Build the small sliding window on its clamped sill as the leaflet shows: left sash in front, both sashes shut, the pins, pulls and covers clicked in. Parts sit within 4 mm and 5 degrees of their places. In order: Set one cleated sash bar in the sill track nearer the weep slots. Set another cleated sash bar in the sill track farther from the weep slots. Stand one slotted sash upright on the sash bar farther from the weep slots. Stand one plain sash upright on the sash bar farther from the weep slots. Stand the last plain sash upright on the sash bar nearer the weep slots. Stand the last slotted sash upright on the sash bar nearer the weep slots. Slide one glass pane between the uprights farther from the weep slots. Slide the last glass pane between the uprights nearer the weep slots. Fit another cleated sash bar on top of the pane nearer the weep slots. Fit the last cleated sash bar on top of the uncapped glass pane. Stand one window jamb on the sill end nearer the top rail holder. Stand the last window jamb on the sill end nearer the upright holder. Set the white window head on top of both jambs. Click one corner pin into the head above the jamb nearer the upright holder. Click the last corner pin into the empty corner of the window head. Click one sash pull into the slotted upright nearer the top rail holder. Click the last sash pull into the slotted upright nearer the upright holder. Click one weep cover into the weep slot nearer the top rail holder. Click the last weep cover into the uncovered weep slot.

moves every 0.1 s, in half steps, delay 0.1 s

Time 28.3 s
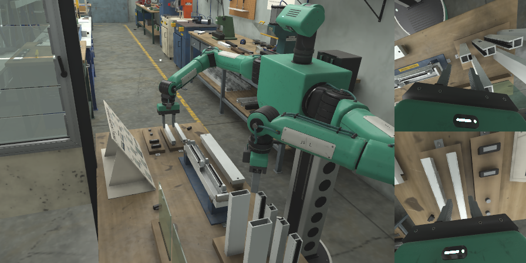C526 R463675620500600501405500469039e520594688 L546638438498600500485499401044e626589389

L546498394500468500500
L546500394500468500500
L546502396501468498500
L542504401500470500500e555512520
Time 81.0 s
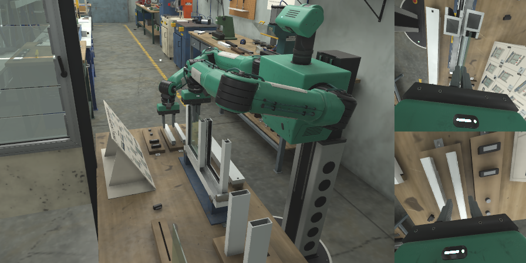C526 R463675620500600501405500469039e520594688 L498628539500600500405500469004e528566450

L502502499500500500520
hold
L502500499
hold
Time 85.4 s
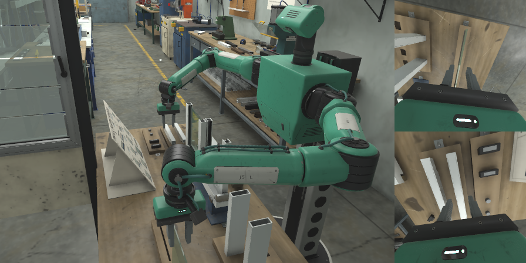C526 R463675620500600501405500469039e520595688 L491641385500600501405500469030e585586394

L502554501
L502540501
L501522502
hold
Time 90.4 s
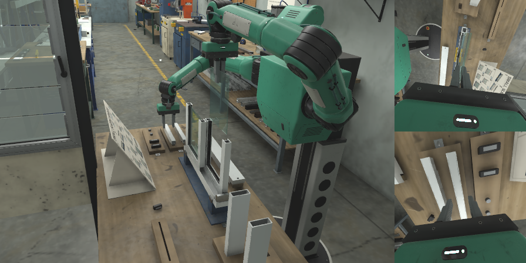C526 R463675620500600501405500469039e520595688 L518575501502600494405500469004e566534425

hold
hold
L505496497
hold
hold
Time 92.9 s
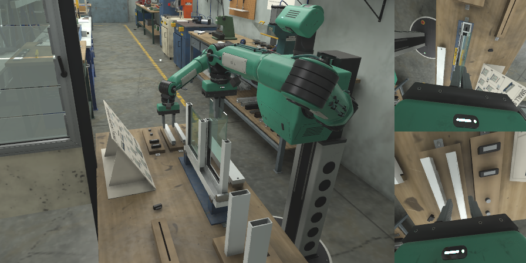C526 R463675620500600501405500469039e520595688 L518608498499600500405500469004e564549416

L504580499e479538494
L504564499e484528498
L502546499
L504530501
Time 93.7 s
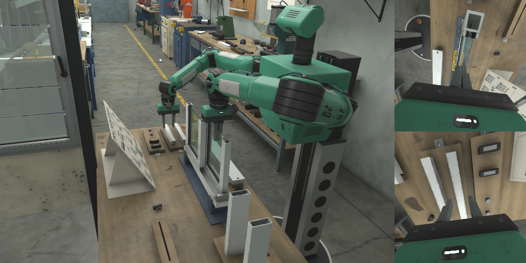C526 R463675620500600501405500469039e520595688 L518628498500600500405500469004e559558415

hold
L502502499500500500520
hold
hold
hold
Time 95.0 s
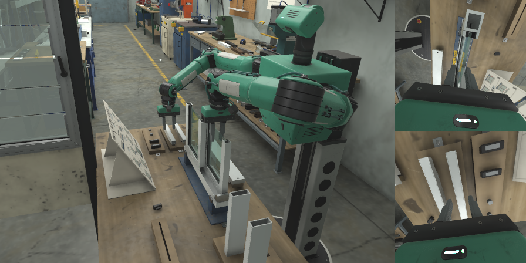C526 R463679620500600501405500469039e519595688 L518628498500600500405500469024e558558415

R502536499
R504526501
R504512501
R502504499
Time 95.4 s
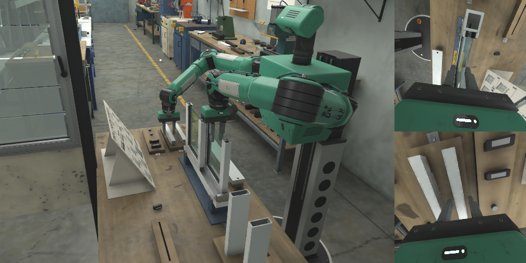C526 R463686620500600502405500469039e518597687 L518629498500600500405500469024e558558415

hold
R502498499
R502496499500500500472
hold
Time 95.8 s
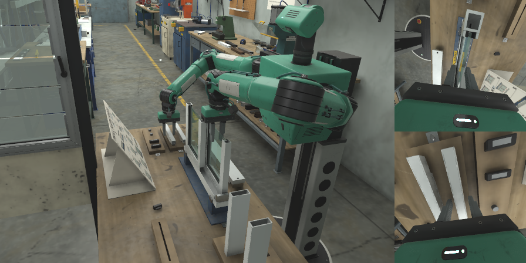C526 R463686620500600502405500469039e518598687 L518629498500600500405500469024e558558415

hold
hold
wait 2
R504480501 L502478499
R504460499 L502456499
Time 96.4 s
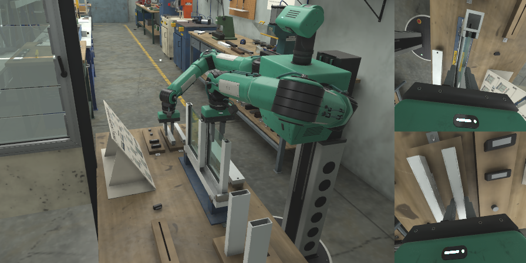C526 R463686620500600501405500469021e518598687 L518628498500600500405500469024e558558415

R505448487 L504438499
R507446473 L505436497e516472502
R513438450 L506452485
R518428430 L508472469
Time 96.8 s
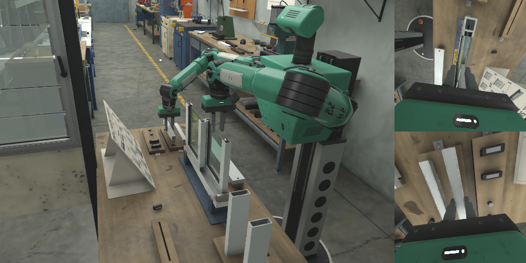C526 R464677617500600501405500469021e518596687 L519617498499600500405500469024e561554415

R519424418e457478466 L516490438
R520424416e455474459 L525500413500500500540
R522424415 L529508396500500500540
R524426417 L530510392500500500536
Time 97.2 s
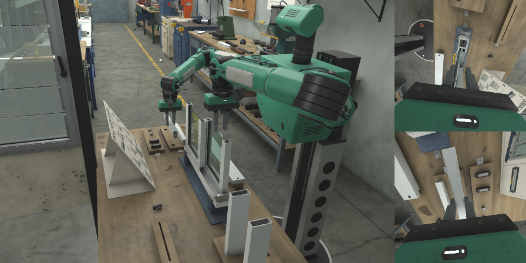C526 R467662602500600502405500470021e511592681 L521614486499600500405500469036e571555407

R522428417 L529512390
R522428417e450468439 L526514391e594544456
R522428415e451464436 L520518390e590540465
R522428415e454466432 L518520391
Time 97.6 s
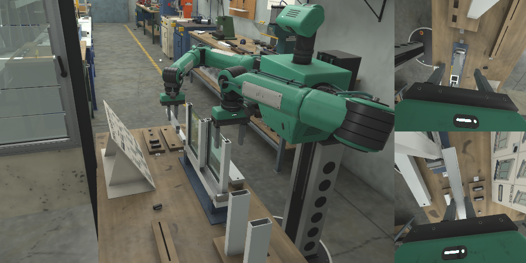C526 R471647584500600502405500470021e502586671 L526617463500600501405500469072e591565396

R524430415e457466429 L516522392
R526432416e459466425 L515526394
R528434416e463462420 L512526398
R528436414e467460419 L512524406
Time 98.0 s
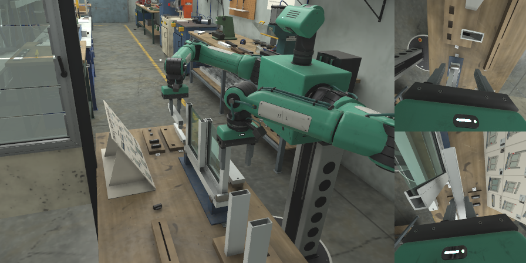C526 R476633566500600502405500470021e493579656 L529622440500600501405500469072e609574390

R531440413e470462416 L511518426498500501500
R535440414e475462413 L508512453
R539444415e480462410 L504504478
R543450414e484466409
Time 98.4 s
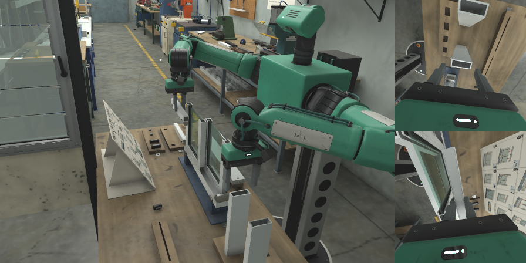C526 R482620547499600502405500470021e486570639 L531627424499600500405499469072e618580389

R547456413e489466406 L501498502
R554462413
R562470413
R566476414
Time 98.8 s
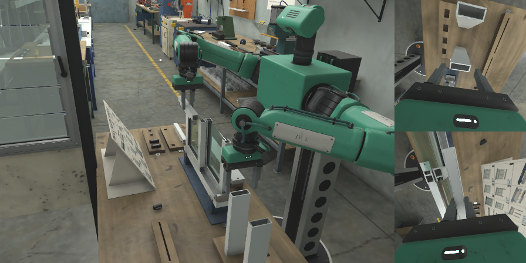C526 R492611528499600502405500470021e484562619 L531627423499600500405499469072e619580389

R569486419
R572492422
R573498426
R570504436e517486418
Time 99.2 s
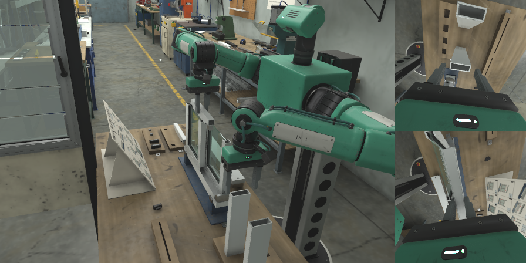C526 R506608509499600501405500470021e485558599 L531627423499600500405499469072e619580389

R556508453
R539506471
R520504489
hold
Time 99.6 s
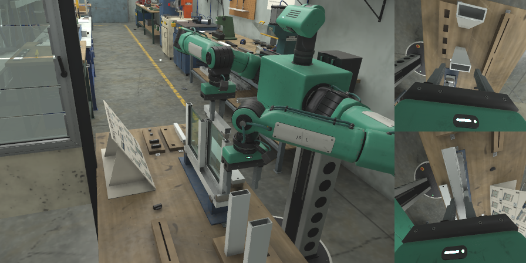C526 R517609498499600501405499470021e488556585 L532627422499600500405499469072e619580389

R501498504
hold
hold
hold
R501498504 L501496504
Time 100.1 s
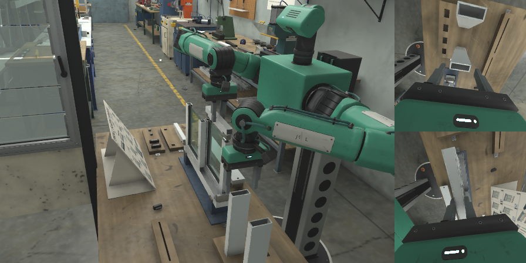C526 R518609497499600501405500470021e488556585 L531627423499600500405499469072e619580389

R500498508
hold
L501498504
hold
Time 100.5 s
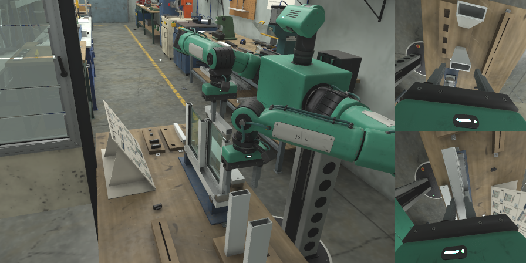C526 R518609498499600501405499470021e488556585 L531627423499600500405499469072e618580389

hold
R503508503
R503518503
R501524502
R499524502
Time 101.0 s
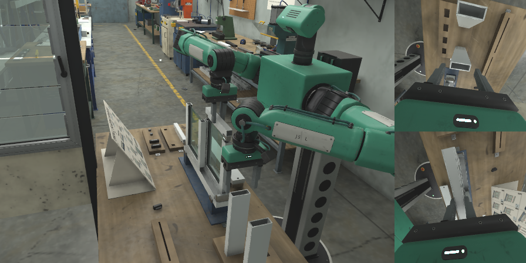C526 R518611498499600501405500470021e488557585 L531627423499600500405499469072e618580389

R501526502
R501522502
R501512502
hold
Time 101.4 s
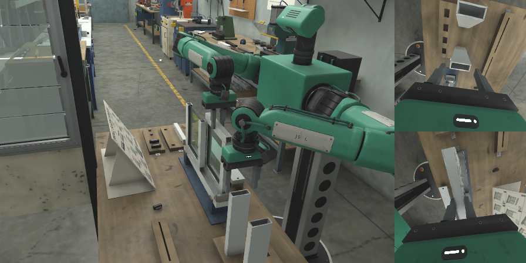C526 R518617498499600501405500470021e487560585 L531627423499600500405499469072e618580389

hold
R501502502
R501502502500500500519
hold
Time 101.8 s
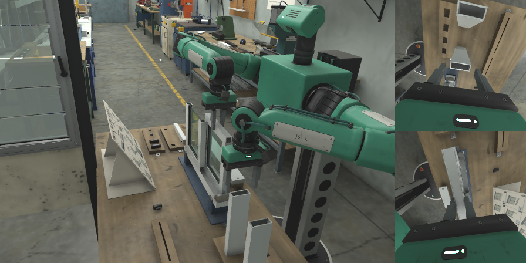C526 R518617498499600501405499470025e487560585 L531627423499600500405499469072e618580389

hold
hold
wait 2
R501480502
R501462504
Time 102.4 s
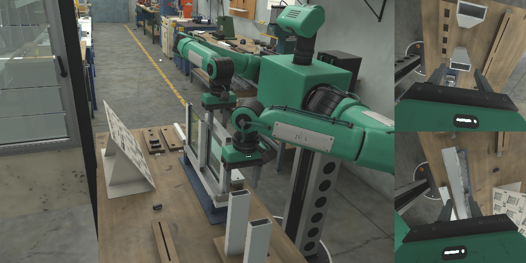C526 R518618498499600501405500470040e487560585 L531627423499600500405499469072e618580389

R501456511
R502466523
R500476554
R499484582
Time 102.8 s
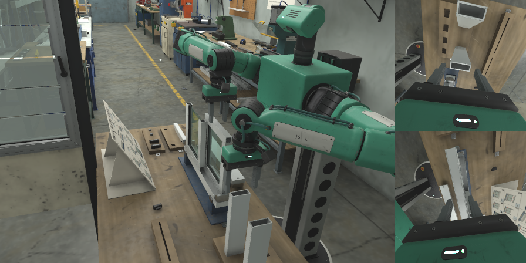C526 R518610500499600501405499470040e488557587 L531627423499600500405499469072e618580389

R498490605
R497496615e494500604 L501496504
R495502616
R491510613
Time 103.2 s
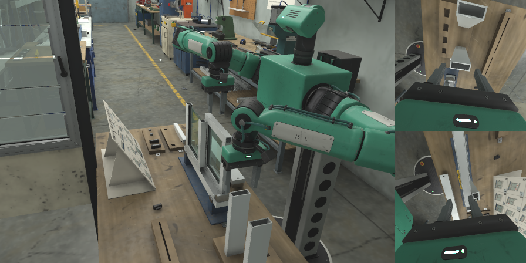C526 R517608519499600500405499470040e486556606 L531627423499600500405499469072e618580389

R486522610
R482530609
R479538606e516538614
R477544604
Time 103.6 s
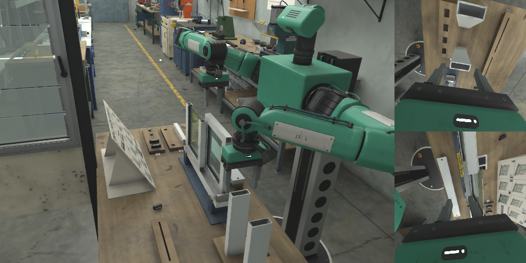C526 R514612542499600500405499470040e486562630 L531627423499600500405499469072e618580389

R474550599
R473552596
R470556593
R468558593e554548601
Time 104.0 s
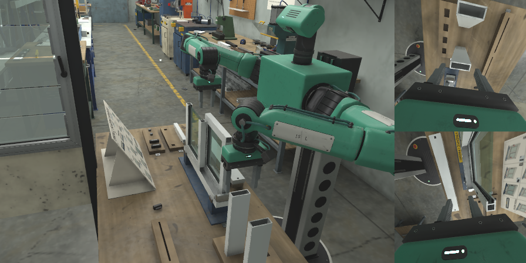C526 R509623563499600501405500470040e492572654 L531627423499600500405499469072e618580389

R468560591
R469560589
R467562587
R463562586
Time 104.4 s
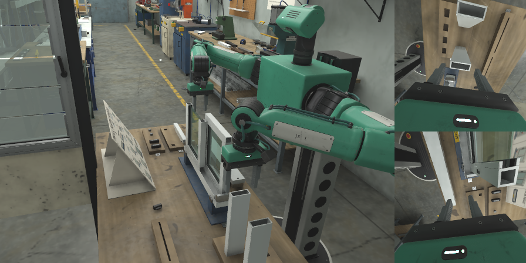C526 R502636582500600501405500470040e505583675 L531627423499600500405499469072e618580389

R461562585
R459562585
R458562582
R455562579499498502500
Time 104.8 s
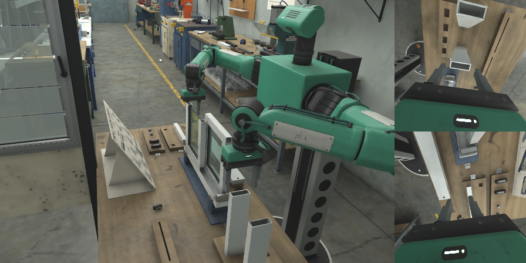C526 R494649600500600501405500469040e520591689 L531627423499600500405499469072e618580389

R451564576
R448568571
R450572564e512504509
R457576553
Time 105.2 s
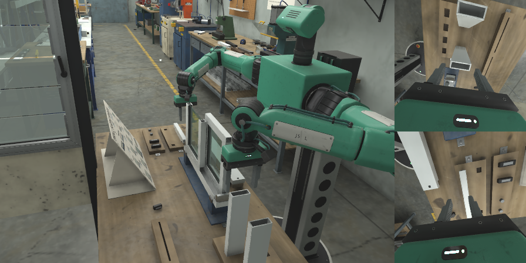C526 R484664617500600501405500468040e530594695 L531627423499600500405499469072e618580389

R474576535
R490572516
R499558504
R500544500
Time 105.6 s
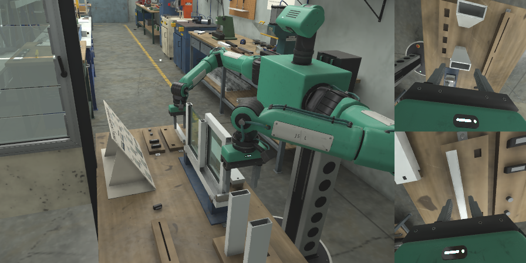C526 R477680625500600501405500468040e530596695 L531627423499600500405499469072e618580389

R500522500
R502506501
hold
R504498499500502500472
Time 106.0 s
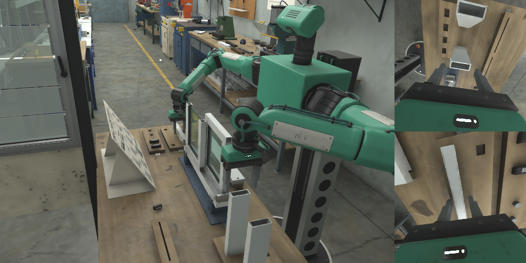C526 R477686625500600501405500468040e529597694 L531627423499600500405499469072e618580389

R502498499
hold
hold
hold
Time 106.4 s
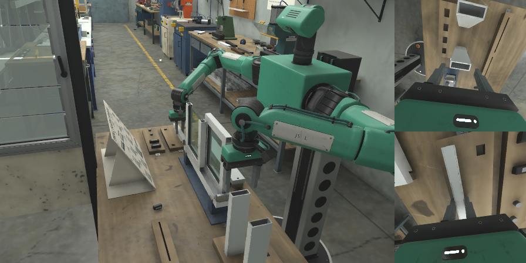C526 R477686625500600501405500469021e529597694 L531627423499600500405499469072e618580389

hold
hold
hold
R501498498
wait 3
R500480500
R501462498
R499452489
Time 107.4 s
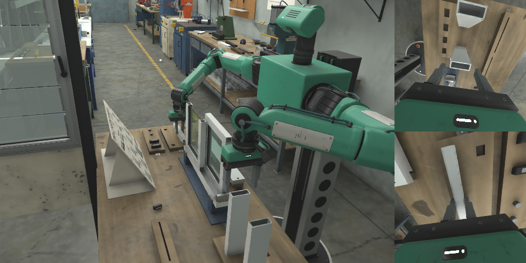C526 R477685625500600501405501469021e529597694 L531627423499600500405499469072e618580389

R498448477
R494440453
R489432431e448484470
R486430418
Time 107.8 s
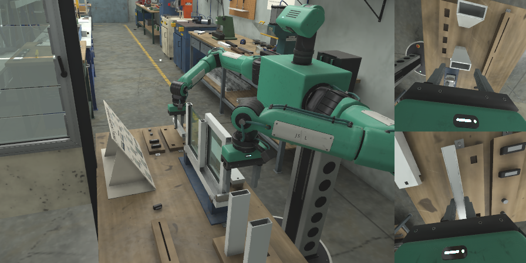C526 R476674619500600501405500469021e527596693 L531627423499600500405499469072e618580389

R485430415
R487432416
R487430416
R491430415
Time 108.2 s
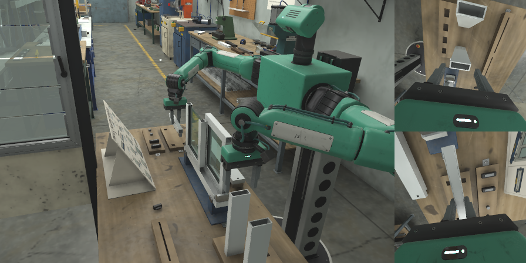C526 R472660602500600501405500469021e514592684 L531627423499600500405499469072e618580389

R493428416e441470439
R496426418e446466436
R502424420e452464438
R510424422
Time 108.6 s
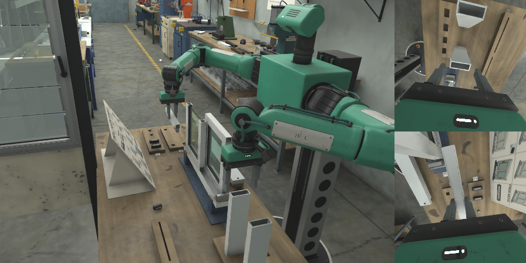C526 R470645584499600501405500469021e501586671 L531627423499600500405499469072e618579389

R515420425
R526420430
R534418434
R543418439
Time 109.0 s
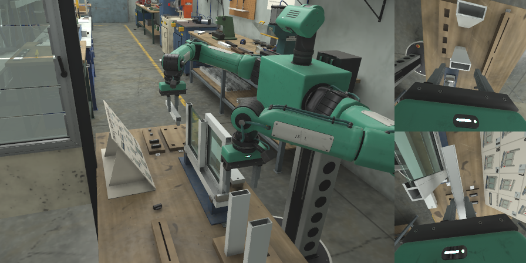C526 R473629568499600501405500470021e493578658 L531627423499600500405499469072e618580389

R550422443e484450444
R557430440
R564440436
R569462435
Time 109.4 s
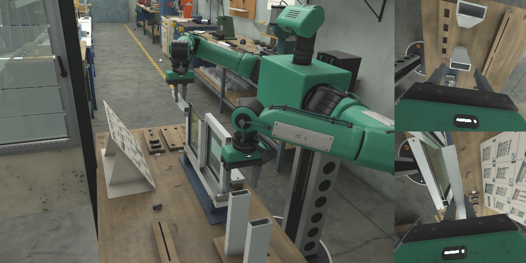C526 R483613554499600501405499470021e490568646 L531627423499600500405499469072e618580389

R566482439
R551500453
R537508470
R520506489
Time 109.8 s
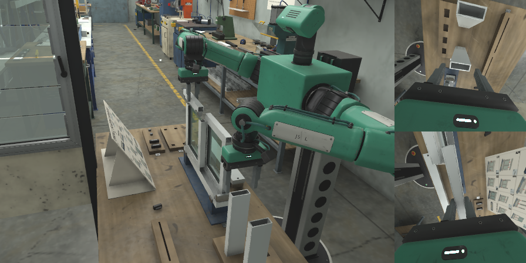C526 R496608541499600501405499470021e487563632 L531627423499600500405499469072e618580389

hold
hold
hold
hold
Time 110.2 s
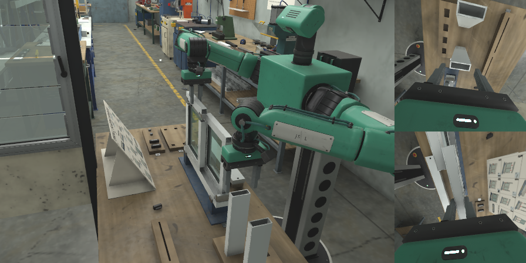C526 R498609539499600501405499470021e486563630 L531627423499600500405499469072e618580389

hold
hold
R501500504
hold
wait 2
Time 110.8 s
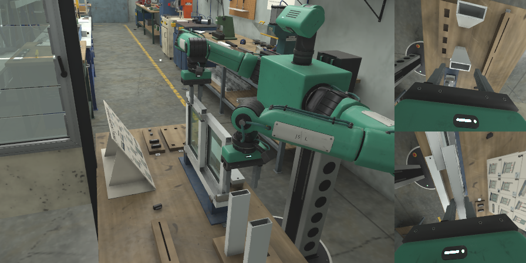C526 R498609539499600501405499470021e486563631 L531627423499600500405499469072e618580389

R503508505
R503518505e500504500
R503526505
R501524502
R501526502
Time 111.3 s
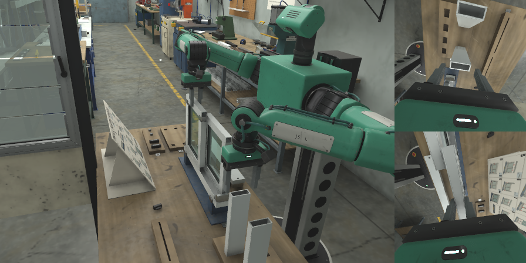C526 R498613540499600501405499469021e486564631 L531627423499600500405499469072e618580389

R501522502
R501512504
hold
R503502503
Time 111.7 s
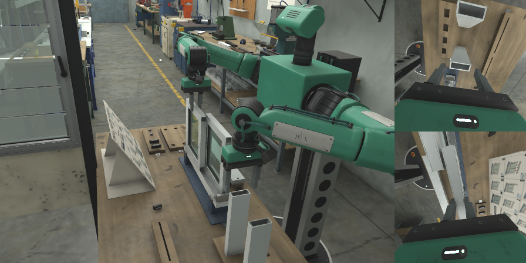C526 R498617540499600501405499469021e485566631 L531627423499600500405499469072e618580389

hold
R501502502500500500519
hold
hold
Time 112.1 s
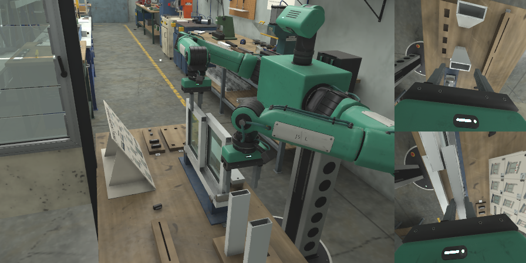C526 R498617540499600501405499470027e485566631 L531627423499600500405499469072e618580389

hold
hold
hold
L501516502
L501534502
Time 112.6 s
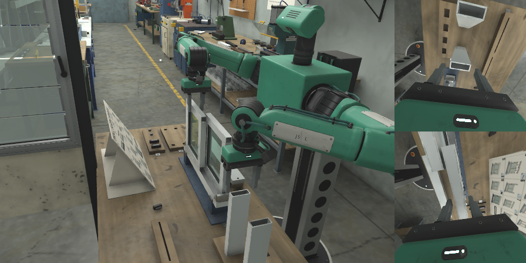C526 R498618540499600501405499470040e485566631 L531627423499600500405499469072e618580389

L502546501
L502550501
L501548502
L501538504
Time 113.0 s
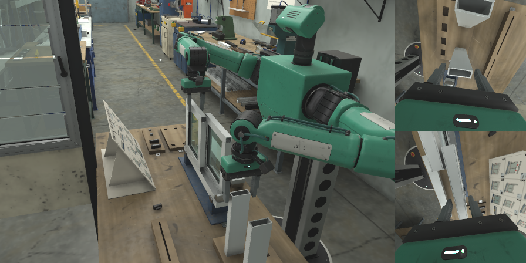C526 R498618540499600501405499469040e485566631 L531636423499600500405499469072e619582389

L501520502
hold
hold
L501496502500500500474
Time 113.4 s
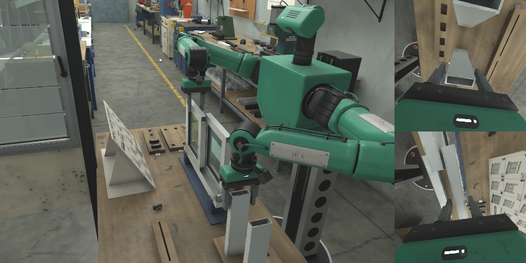C526 R498618540499600501405499469040e485566631 L531642423499600500405499469072e619584389

hold
hold
hold
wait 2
R501480504 L501478504
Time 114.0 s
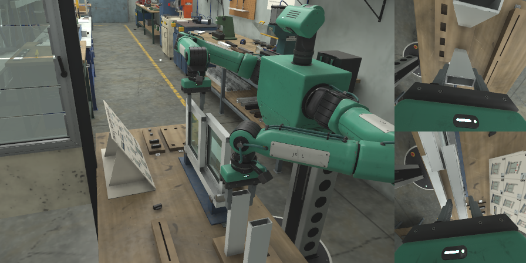C526 R498618540499600501405499470040e485566631 L531641423499600500405499469056e619584389

R501462504 L501458504
R500458508500498500500 L497436510e491476502
R497466520501494502500 L494426521
R484472545501486504500 L482422545
